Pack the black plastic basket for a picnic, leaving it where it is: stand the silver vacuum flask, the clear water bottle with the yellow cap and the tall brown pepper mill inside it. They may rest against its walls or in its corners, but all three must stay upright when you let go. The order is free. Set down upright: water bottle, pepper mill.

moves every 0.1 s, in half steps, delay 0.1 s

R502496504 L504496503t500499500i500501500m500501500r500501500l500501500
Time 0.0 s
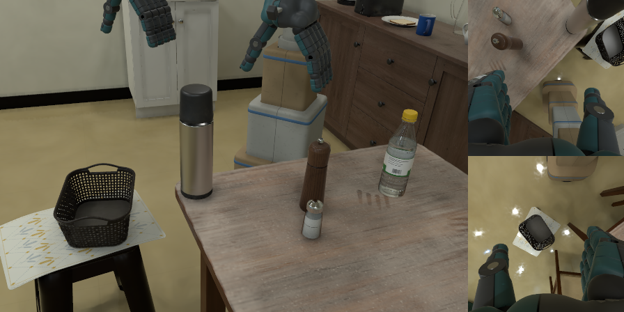C529 R433577559500600500590500456157t500404681i543593684m514593684r486593684l457593684e459541634 L531584504501600501410500544156t500597680i543407683m514407683r486407683l457407683e580538569

R505502493496508497500t500506500i500494500m500494500r500494500l500494500 L511500494497502504500t500494500i500506500m500506500r500506500l500506500
R510512476493518495500t500511500i500489500m500489500r500489500l500489500 L523506483493506508500t500488500i500512500m500512500r500512500l500512500
R518518463491530491500t500511500i500489500m500489500r500489500l500489500 L536514471486512512500t500488500i500512500m500512500r500512500l500512500
R524520453489540488500t500510499i500489500m500489500r500489500l500489500 L547516461484514516500t500489500i500511500m500511500r500511500l500511500
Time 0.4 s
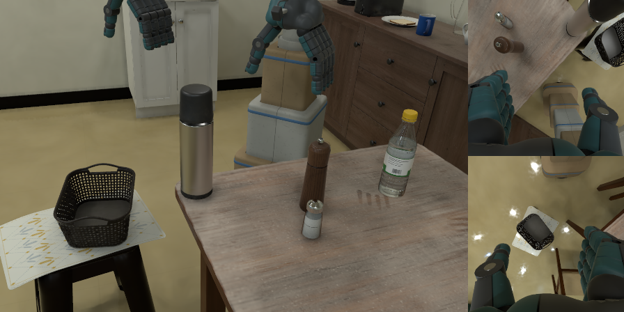C529 R435580554503600496583495445145t500413681i543583684m514583684r486583684l457583684e459540632 L535586500496600495412498548144t500587681i543417684m514417684r486417684l457417684e585541570

R529516450487548484500t500509499i500489500m500489500r500489500l500489500 L554518457480516518500t500490500i500511500m500511500r500511500l500511500
R535512451486550483500t500510499i500489499m500489499r500489499l500489499 L557520455478516519500t500490500i500511500m500511500r500511500l500511500
R537506455486552483500t500510499i500490499m500490499r500490499l500490499 L557520458477516520500t500490499i500511500m500511500r500511500l500511500
R539504458488552482500t500510500i500496500m500496500r500496500l500496500 L558518459476516518500t500491499i500511500m500511500r500511500l500511500
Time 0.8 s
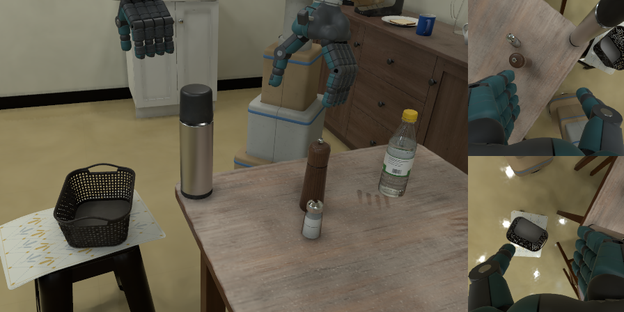C529 R441583543512598484556480420121t500423681i543570683m514570683r486570683l457570683e461539630 L546591490481597482420495559120t500576681i543430684m514430684r486430684l457430684e601548571

R540500457489552481500t500504500i500497500m500497500r500497500l500497500 L558516464476516518500t500491499i500511500m500511500r500511500l500511500
R540498457491552480500t500501500i500499500m500499500r500499500l500499500 L559516466474516519500t500490500i500511500m500511500r500511500l500511500
R541496459491552480500t500505500i500496500m500496500r500496500l500496500 L555514472476514518500t500489500i500509500m500509500r500509500l500509500
R541496462491550480500t500502500i500499500m500499500r500499500l500499500 L548512478478512514500t500489500i500504500m500504500r500504500l500504500
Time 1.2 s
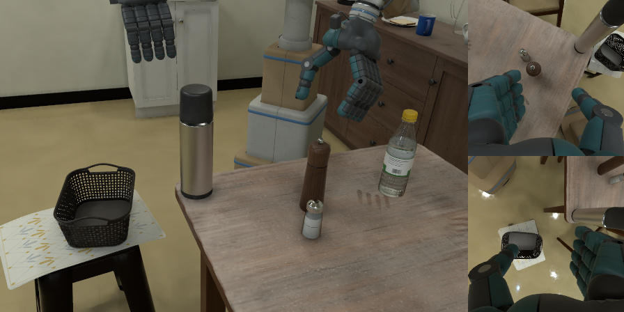C529 R450584533517595473517470406114t500428681i543568683m514568683r486568683l457568683e465540629 L558595482466589469428497569098t500566681i543442684m514442684r486442684l457442684e619552576

R539494463493550479500t500506500i500497500m500497500r500497500l500497500 L537508484482510512500t500500499i500500499m500500499r500500499l500500499
R539492463492550477500t500501500i500501500m500501500r500501500l500501500 L530504488485508510500t500493500i500504500m500504500r500504500l500504500
R538492461492550477500 L519500494489504506500t500498500i500502500m500502500r500502500l500502500
R537494464492550477500i500501500m500501500r500501500l500501500 Lt500495500i500502500m500502500r500502500l500502500
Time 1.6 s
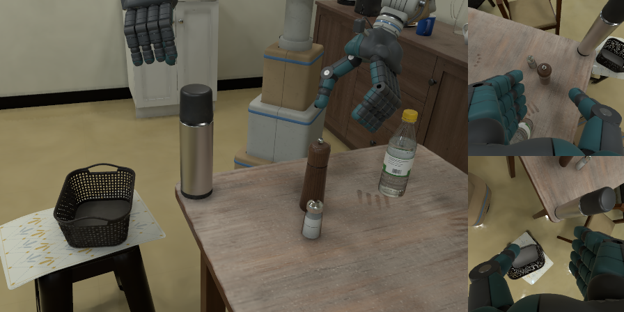C529 R459583523520590461476466409110t500431681i543567684m514567684r486567684l457567684e469542628 L565597479458582462433500574089t500560680i543445684m514445684r486445684l457445684e628554579

R537492464492550477500 Lt500485499i500506500m500506500r500506500l500506500
R537492464492550477500 L499496503t500497500i500502500m500502500r500502500l500502500
R539490463494550476500 Lt500501500i500499500m500499500r500499500l500499500
R537490464494550476500 Lt500504500
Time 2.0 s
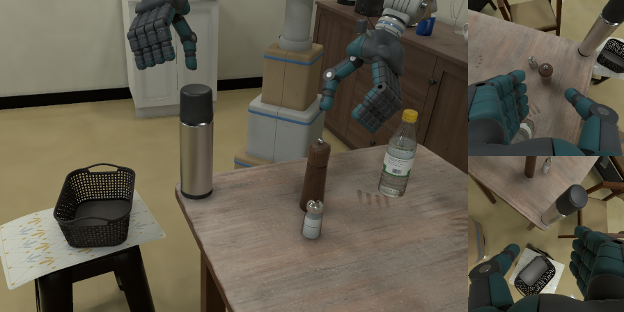C529 R467582514518585450438470427111t500431681i543567684m514567684r486567684l457567684e476545627 L565597478458582461433500574080t500554680i543448684m514448684r486448684l457448684e628554579

R535490465492550477500
R536490466491550475500
R536488466491548475500
R535488467493548474500
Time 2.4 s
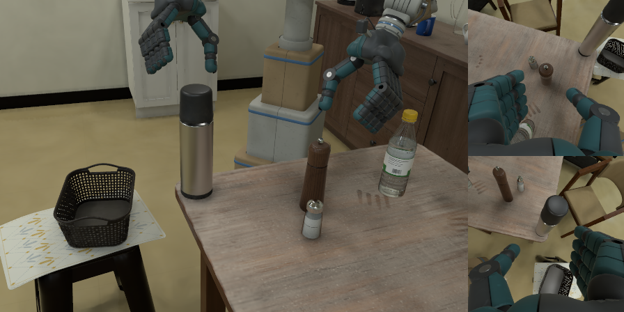C529 R475580506513579440412482457111t500431681i543567684m514567684r486567684l457567684e484546626 L565597478458582461433500574085t500557680i543446684m514446684r486446684l457446684e628554579

R534492470494546476500
R528490473493540479500
R523490480493532483500
R517492486492526486500
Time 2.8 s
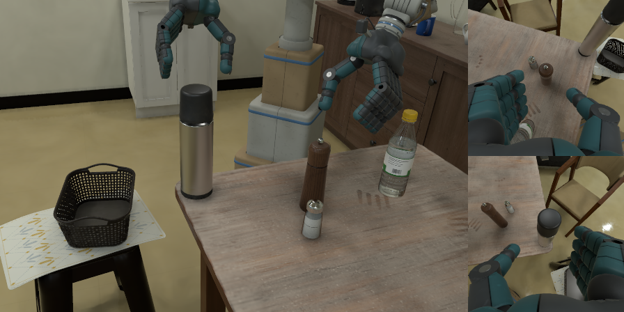C529 R481579499506575434401496486111t500431681i543567684m514567684r486567684l457567684e491546624 L565597478458582461432500574085t500557680i543446684m514446684r486446684l457446684e628554579

R512494493495518491500
hold
hold
hold
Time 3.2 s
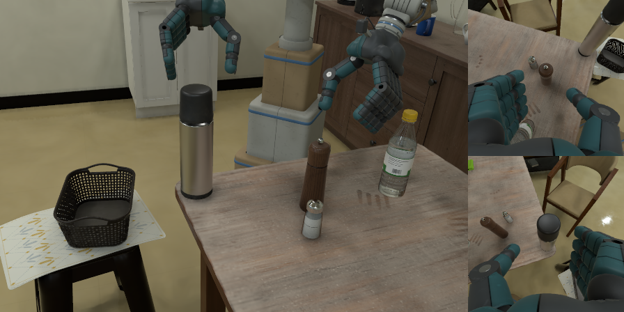C529 R482578497504573432400500494111t500431681i543567684m514567684r486567684l457567684e493547624 L565597478458582461432500574085t500557680i543446684m514446684r486446684l457446684e628554579

hold
hold
L500494504
L499492507
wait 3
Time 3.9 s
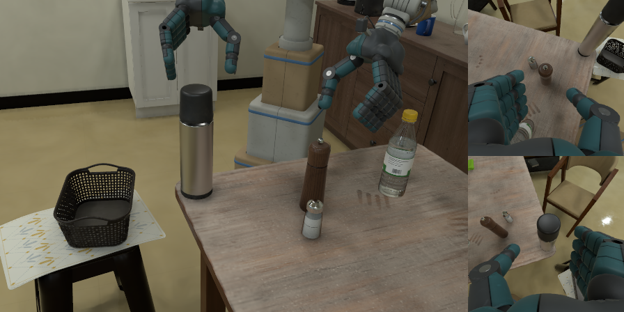C529 R482578498504573432400500494111t500431681i543567684m514567684r486567684l457567684e493547624 L565596479458582461432500574085t500557680i543446684m514446684r486446684l457446684e628554579

L499494503
hold
hold
Re493496488 Le492502490
Re493502488 Le493508488
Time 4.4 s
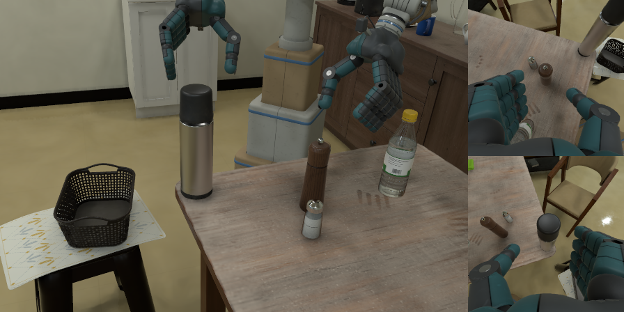C529 R482578497504573432400500494111t500431681i543567684m514567684r486567684l457567684e493547624 L565596479458582461432500574085t500557680i543446684m514446684r486446684l457446684e629554579

R500496504e493504488 Le493510488
Re492502486 Le493508488
Re492504486 Le495510487
Re491506487 L498494505e494512485
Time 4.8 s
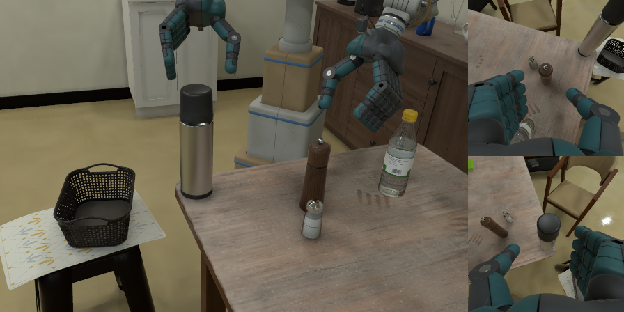C529 R483578498504573432400500494111t500431681i543567684m514567684r486567684l457567684e493551623 L565596479458582461432500574085t500557680i543446684m514446684r486446684l457446684e629558578

R499494503e490508485 Le496514484
Re490510485 Le495516482
Re490514485 Le495518482
Re490514485 Le497518481
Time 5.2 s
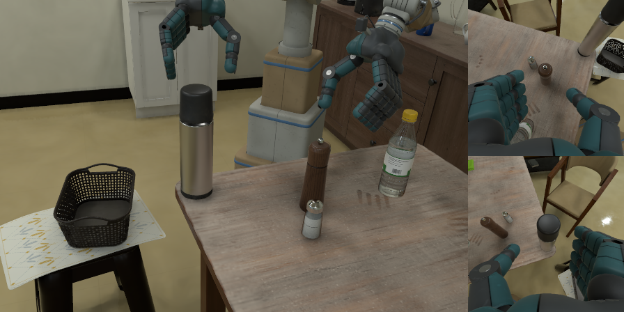C529 R482578498504573432400500494111t500431681i543567684m514567684r486567684l457567684e492556622 L565596479458582461432500574085t500557680i543446684m514446684r486446684l457446684e631562576

Re489516483 Le496520480
Re488516482 Le496522480
Re488518482 Le496522480
R499494503e488516482 Le496522480
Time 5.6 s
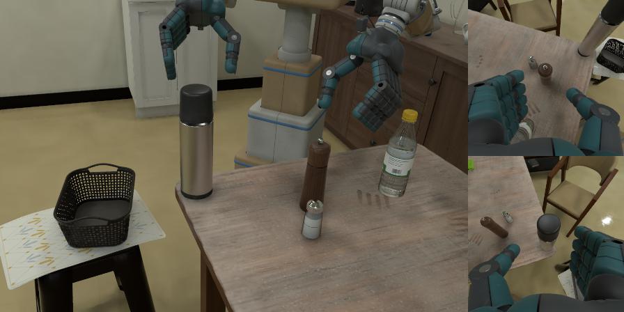C529 R483578498504573432400500494111t500431681i543567684m514567684r486567684l457567684e491561620 L565596479458582461432500574085t500557680i543446684m514446684r486446684l457446684e632568574

Re488516482 Le496522480
Re488516482 Le496522480
Re488516482 Le495522478
Re488516482 Le495522478
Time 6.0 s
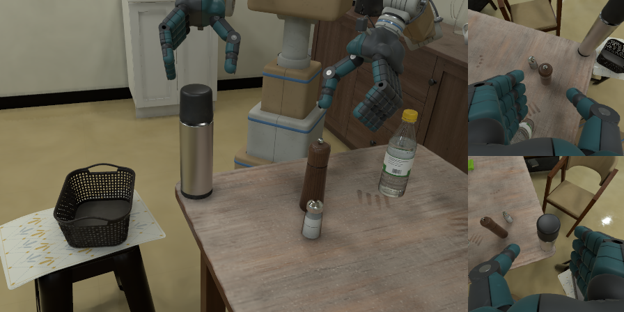C529 R483578498504573432400500494111t500431681i543567684m514567684r486567684l457567684e489567617 L565596479458582461432500574085t500557680i543446684m514446684r486446684l457446684e633573571

Re488514482 Le495520478
R499494503e488512482 Le494520481
Re488512482 Le493520479
Re488514482 Le493520479
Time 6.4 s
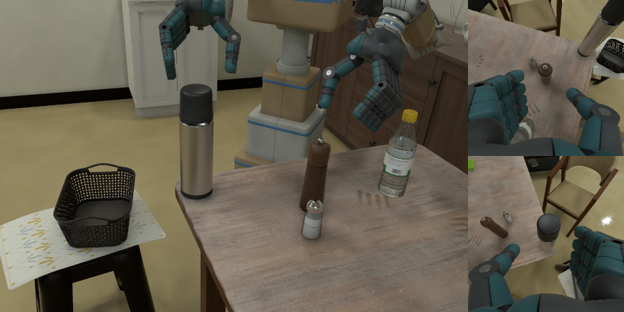C529 R483578498504573432400500494111t500431681i543567684m514567684r486567684l457567684e487572614 L565596479458582461432500574085t500557680i543446684m514446684r486446684l457446684e634578567

Re488514482 Le493520479
Re488512482 Le493520479
Re488512482 Le493520479
Re488512482 Le491520480
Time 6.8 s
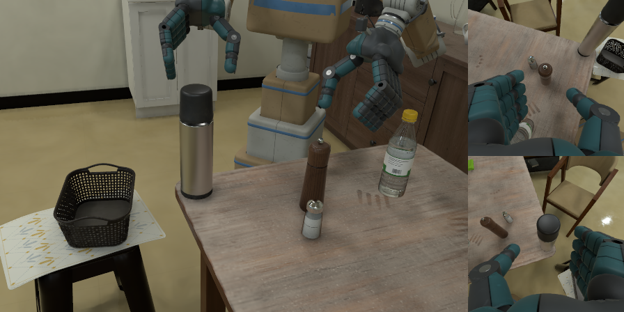C529 R483578498504573432400500494111t500431681i543567684m514567684r486567684l457567684e485577611 L565596479458582461432500574085t500557680i543446684m514446684r486446684l457446684e635582564

Re488512482 Le491520480
R499496503e488510482 Le491520480
Re488510482 Le491520480
Re488510482 L500496504e491520480
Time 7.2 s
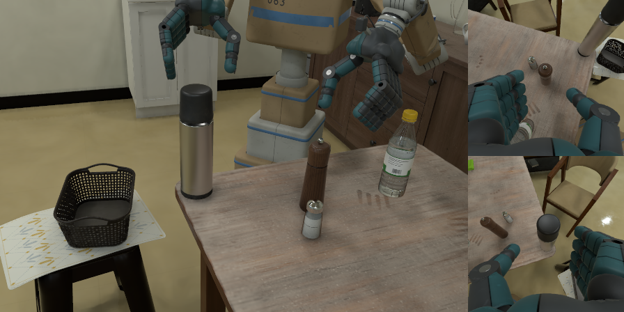C529 R483578498504573432400500494111t500431681i543567684m514567684r486567684l457567684e483581608 L565596479458582461432500574085t500557680i543446684m514446684r486446684l457446684e635586560

Re489512483 Le489520481
Re490508485 L497496504e489518483
Re492506486 Le487514484
Re493504488 Le488512486
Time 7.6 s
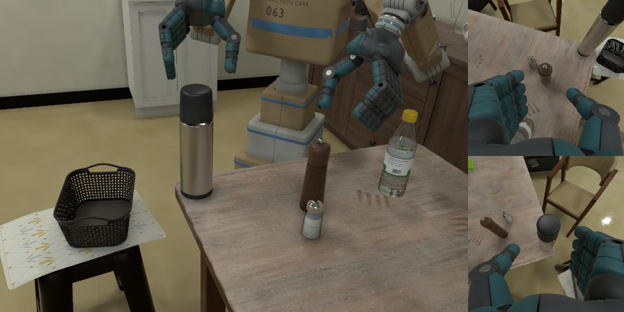C529 R483578498504573432400500494111t500431681i543567684m514567684r486567684l457567684e481584605 L565596479458582461432500574085t500557680i543446684m514446684r486446684l457446684e635590557

R499500503e494504489 Le490512490
Re495502491 Le490510490
hold
Re496500493 Le489508492
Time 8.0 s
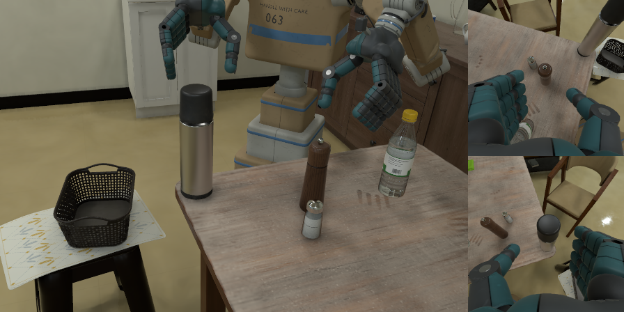C529 R483578497504573432400500494111t500431681i543567684m514567684r486567684l457567684e480586604 L565596479458582461432500574085t500557680i543446684m514446684r486446684l457446684e635591555

L500498504
hold
R500496504e498496496 Le488504495
hold
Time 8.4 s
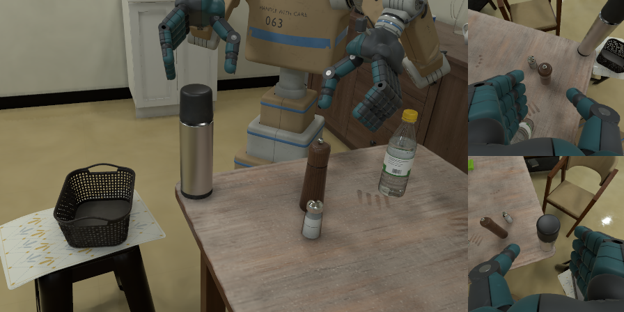C529 R483578498504573432400500494111t500431681i543567684m514567684r486567684l457567684e480586603 L565596479458582461432500574085t500557680i543446684m514446684r486446684l457446684e635592554

L499498503
hold
hold
R495522491t500502500i500498500m500498500r500498500l500498500 L487518489t500498500i500502500m500502500r500502500l500502500
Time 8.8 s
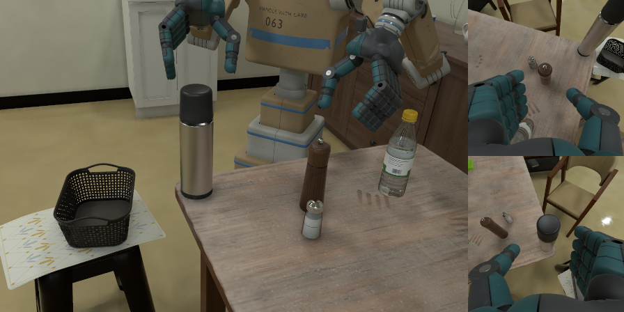C529 R483578498504573432400500494111t500431681i543567684m514567684r486567684l457567684e480587603 L565596479458582461432500574085t500557680i543446684m514446684r486446684l457446684e635592554

R492546477i500499500m500499500r500499500l500499500 L472540474497500499500t500497500i500501500m500501500r500501500l500501500
R491564464t500511500i500495500m500495500r500495500l500495500 L459558463496500497500t500489500i500504500m500504500r500504500l500504500
R496566459t500504500 L455564459496500497500t500496500i500504500m500504500r500504500l500504500
R497568458t500509500i500495500m500495500r500495500l500495500 L459560463t500490500i500505500m500505500r500505500l500505500
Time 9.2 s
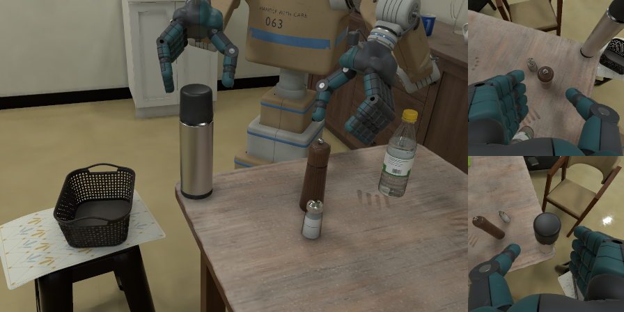C529 R481589491504574433400500494104t500435681i543564683m514564683r486564683l457564683e481589604 L559606472458582461433501574079t500553680i543448684m514448684r486448684l457448684e625599554

R500568459t500499500i500498500m500498500r500498500l500498500 L466550471t500501500i500502500m500502500r500502500l500502500
R502560462 L475538479
R503548469 L481528486
R501536477 L489512492
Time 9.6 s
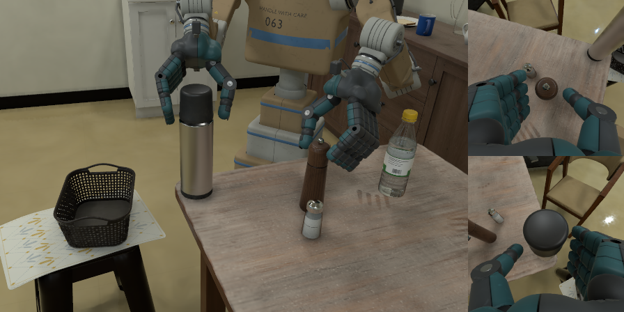C529 R482603481504574433400500494100t500436681i543562683m514562683r486562683l457562683e484588603 L552617466459582460433502574074t500551680i543451684m514451684r486451684l457451684e617602555

R500526484
R499512494
hold
hold
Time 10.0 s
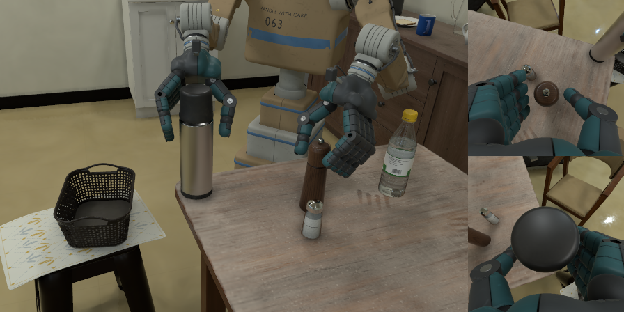C529 R482609477504574432400500494101t500436681i543562683m514562683r486562683l457562683e485587602 L551618465459582460433502574075t500552680i543451684m514451684r486451684l457451684e616602555

hold
Rt500502500i500497500m500497500r500497500l500497500 Lt500497500i500503500m500503500r500503500l500503500
Rt500508500i500491500m500491500r500491500l500491500 Lt500492500i500508500m500508500r500508500l500508500
Rt500511500i500488500m500488500r500488500l500488500 Lt500488500i500512500m500512500r500512500l500512500
Rt500511500i500488500m500488500r500488500l500488500 Lt500488500i500512500m500512500r500512500l500512500
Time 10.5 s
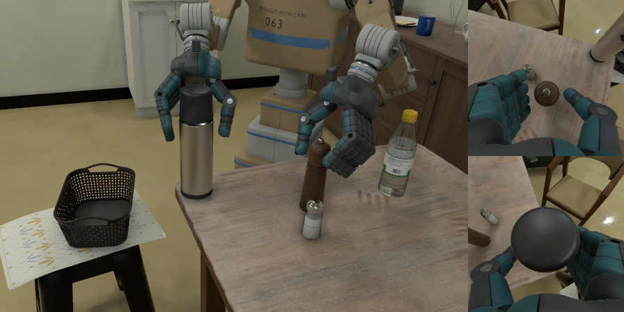C529 R482609477504573432400500494093t500438681i543557683m514557683r486557683l457557683e485587602 L551618465459582460433502574068t500549680i543455684m514455684r486455684l457455684e616602555

Rt500511500i500488500m500488500r500488500l500488500 Lt500488500i500512500m500512500r500512500l500512500
Rt500511500i500488500m500488500r500488500l500488500 Lt500488500i500512500m500512500r500512500l500512500
Rt500512500i500489500m500489500r500489500l500489500 Lt500488500i500511500m500511500r500511500l500511500
Rt500511500i500495500m500495500r500500499l500495500 Lt500500499i500506500m500506500r500506500l500506500
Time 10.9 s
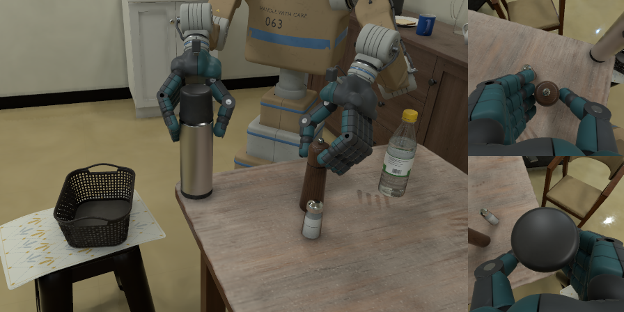C529 R482609477504573432400500494068t500449681i543543684m514543684r486543684l457543684e485587602 L551618465459582460433502574041t500537681i543469684m514469684r486469684l457469684e616602555

Rt500500499i500499500m500499500r500499500l500499500 Lt500496499i500502499m500502499r500502499l500502499
Rt500510498i500496499m500496499r500496499l500496499 Lt500485496i500505498m500505498r500505498l500505498
Rt500520496i500491498m500491498r500491498l500491498 Lt500474492i500509497m500508497r500508497l500509497
Rt500528494i500488498m500488498r500488498l500488498 Lt500472491i500510497m500510497r500510497l500510497
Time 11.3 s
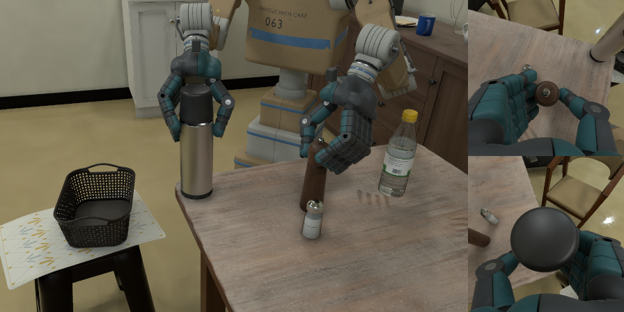C529 R482609477504573432400500494066t500450680i543542684m514542684r486542684l457542684e485587602 L551618465459582460433502574037t500535680i543472683m514472684r486472683l457472683e616602555

R501496506r500488498 L500496504i500511497m500511497r500511497l500511497
Rt500527494i500488498m500488498r500487498l500488498 Lt500474491
hold
Rm500487498
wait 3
R501494506
R500492509
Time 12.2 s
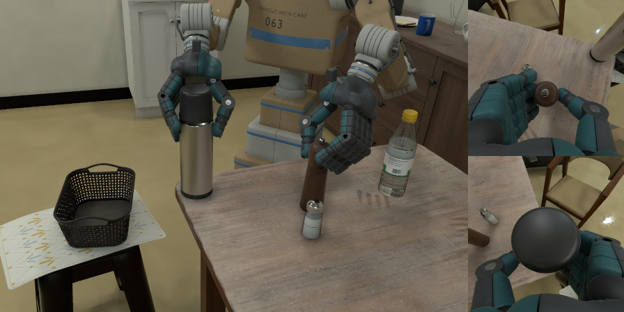C529 R482609478503573432400499494065t500451680i543542683m514542683r486542683l457542683e485587602 L551618465459582460433502574036t500534680i543472684m514472684r486472683l457472683e617602555

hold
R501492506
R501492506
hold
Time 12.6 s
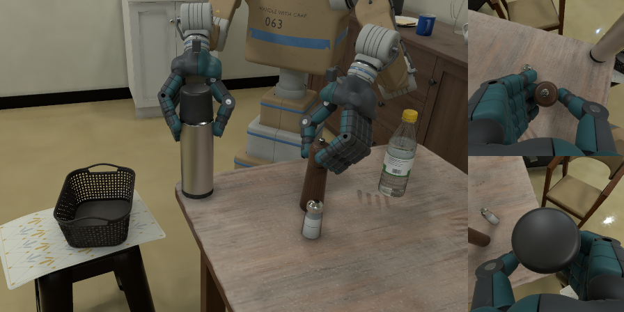C529 R482608478504573432400500494065t500451680i543542683m514542683r486542683l457542683e485587602 L551618465459582460433502574036t500534680i543472684m514472684r486472683l457472683e617602555

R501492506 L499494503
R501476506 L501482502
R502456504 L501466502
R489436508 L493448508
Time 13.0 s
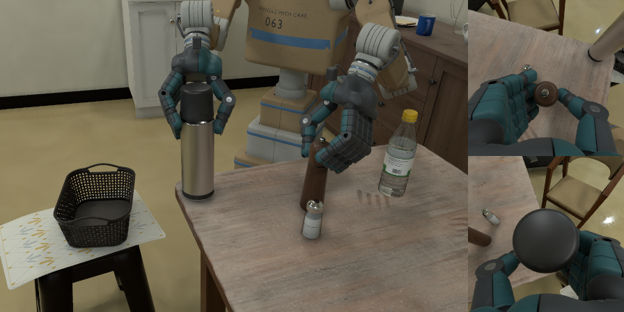C529 R482605478504573432400500494064t500452680i543541683m514541683r486541683l457541683e485585602 L551616464459582460433502574036t500534680i543472684m514472684r486472684l457472683e617601554

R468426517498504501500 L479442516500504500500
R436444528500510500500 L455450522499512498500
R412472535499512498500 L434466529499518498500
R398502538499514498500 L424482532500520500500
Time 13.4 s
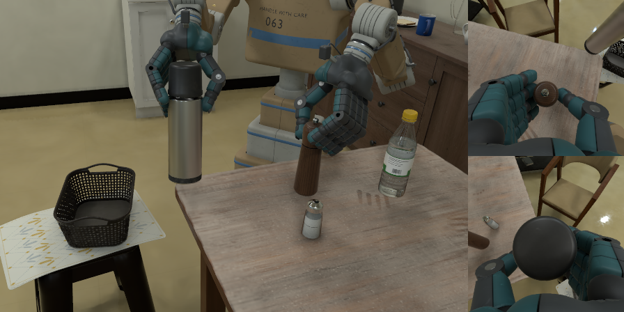C529 R470594482500573432400500500063t500452680i543541683m514541683r486541683l457541683e478583602 L543607468456582463438503579036t500534680i543472684m514472684r486472684l457472683e610597552

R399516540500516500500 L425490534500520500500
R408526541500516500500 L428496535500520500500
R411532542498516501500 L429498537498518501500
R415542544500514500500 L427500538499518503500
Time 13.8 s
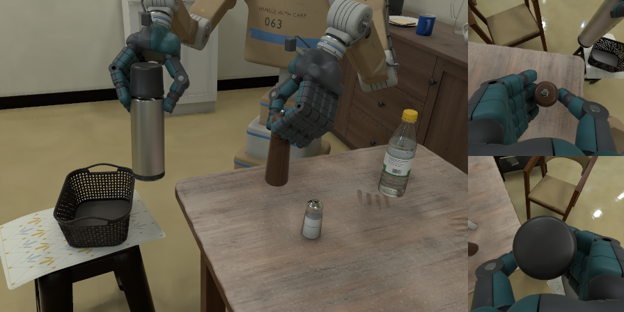C529 R449601490492573432401500512063t500452680i543541683m514541683r486541683l457541683e468590608 L527607475452582470450503587036t500534680i543472684m514472684r486472684l457472683e599597552

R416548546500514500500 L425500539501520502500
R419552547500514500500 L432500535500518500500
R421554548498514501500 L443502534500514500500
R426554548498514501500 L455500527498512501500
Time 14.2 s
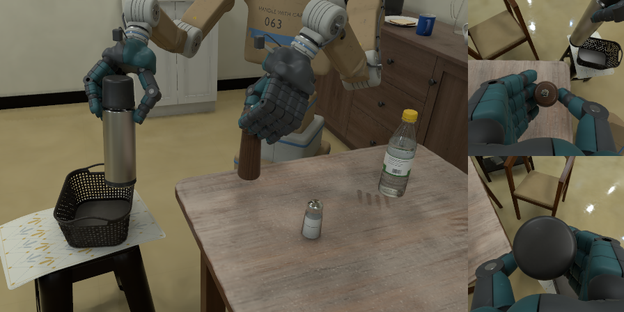C529 R431613499486573433402500522063t500452680i543541683m514541683r486541683l457541683e461598617 L512608482448582476462503592036t500534680i543472684m514472684r486472684l457472683e589597554

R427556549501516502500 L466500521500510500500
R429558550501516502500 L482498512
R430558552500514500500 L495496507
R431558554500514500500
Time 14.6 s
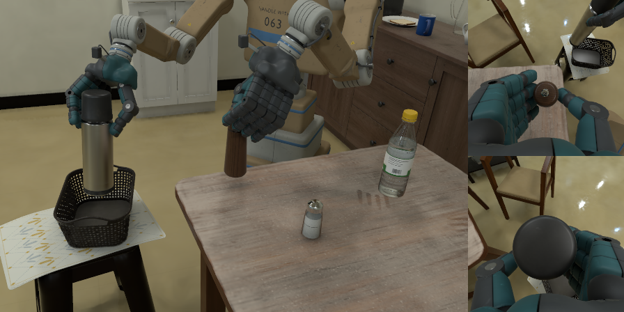C529 R413628510478573436406500533063t500452680i543541683m514541683r486541683l457541683e455606626 L506608485447582479466503594036t500534680i543472684m514472684r486472684l457472683e586597555

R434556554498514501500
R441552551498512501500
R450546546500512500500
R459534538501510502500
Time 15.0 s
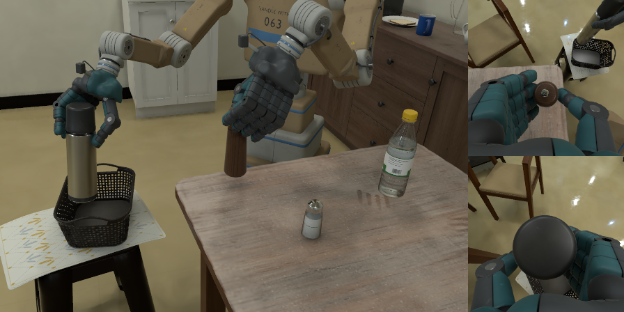C529 R400640520472573438409501542063t500452680i543541683m514541683r486541683l457541683e451612635 L506608485447582479466503594036t500534680i543472684m514472684r486472684l457472683e586597555

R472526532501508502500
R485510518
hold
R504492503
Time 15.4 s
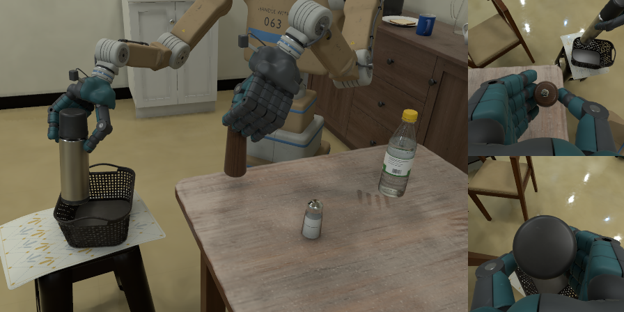C529 R397643522470573439410500544063t500452680i543541683m514541683r486541683l457541683e450613638 L506608485447582479466503594036t500534680i543472684m514472684r486472684l457472683e586597555

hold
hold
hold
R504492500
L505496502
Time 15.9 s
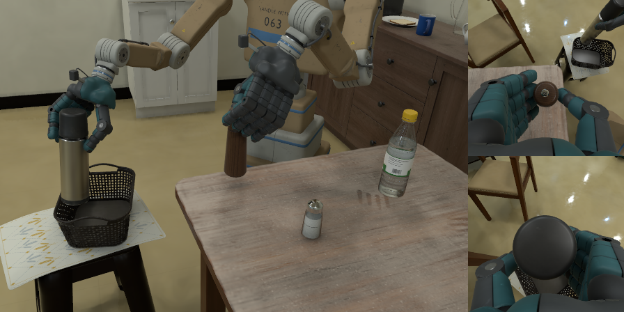C529 R397643522470573439410500544063t500452680i543541683m514541683r486541683l457541683e450613638 L506608485447582479466503594036t500534680i543472684m514472684r486472684l457472683e586597555

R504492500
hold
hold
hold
